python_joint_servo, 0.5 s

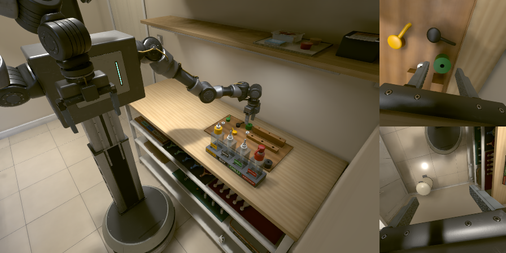R joints 153 13 -121 124 -42 43 -158, 370 -103 511, 0 0 -100, 0 100 0, 110. L joints 22 38 58 48 -35 -92 -30, 354 762 68, 0 -1 -100, 0 100 -1, 57. Torso joints 930. Base. Camera 875 -197 819, -60 51 -61, 66 75 -2
right.servo_j([2.666, 0.231, -2.119, 2.172, -0.741, 0.743, -2.750])
right.gripper.move(0.110)
left.servo_j([0.386, 0.661, 1.017, 0.839, -0.612, -1.599, -0.526])
left.gripper.move(0.057)
torso.move(0.930)
base.move(0.000, 0.000, 0.000)

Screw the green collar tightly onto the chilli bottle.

right.servo_j([2.662, 0.230, -2.124, 2.166, -0.742, 0.744, -2.756])
left.servo_j([0.372, 0.690, 0.916, 0.674, -0.528, -1.417, -0.553])
